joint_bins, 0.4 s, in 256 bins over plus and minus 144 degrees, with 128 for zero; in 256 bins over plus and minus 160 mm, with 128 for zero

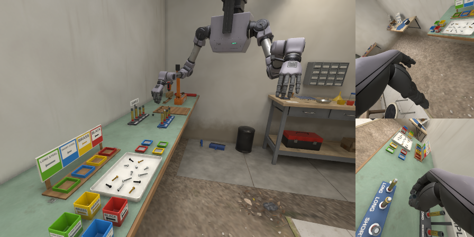R joints -13 27 102 26 -51 1, 415 -402 171, 0 -1 -100, 100 9 0, 11, tips 15 34 124, 22 60 125, 5 60 124, -12 43 56, -28 40 51. L joints 25 25 91 25 -79 1, 592 425 353, 0 0 -100, -100 0 0, 96, tips 15 12 123, 26 -105 124, 5 -106 125, -16 -106 122, -40 -102 103. Torso joints 717. Base. Camera 1463 430 464, -81 -50 -31, -53 85 2

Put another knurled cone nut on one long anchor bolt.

130 133 126 150 123 99 0 128 128 128 128 128 128 128 128 128 128 128 128 128 128 128 128 128 128 128 128 128 255 128 128 128 128 128 128 128 128 128 128 128 128 128 128 128 128 128 128 128
